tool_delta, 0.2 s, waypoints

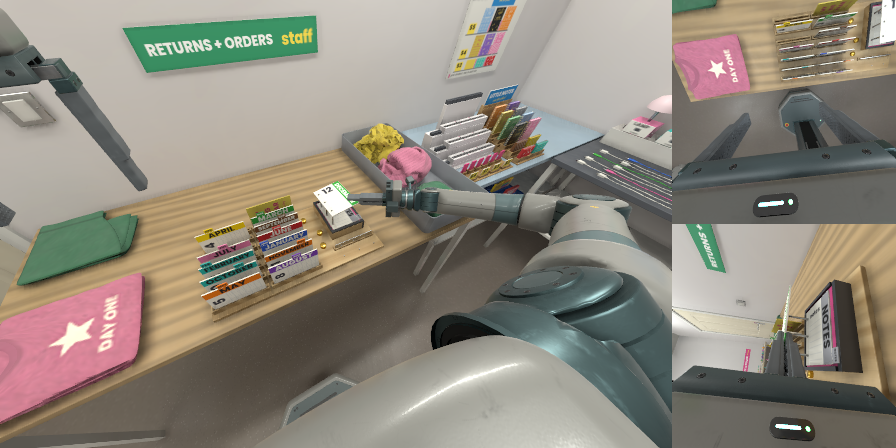R 53 525 580, -97 15 19, 16 99 2, 2. L -326 183 210, 0 100 0, 89 0 46, 128. Base. Camera 1463, 0 75 66, 100 0 0

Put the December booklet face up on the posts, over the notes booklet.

R501501499500501500498 L500500500500500500500 B500500500
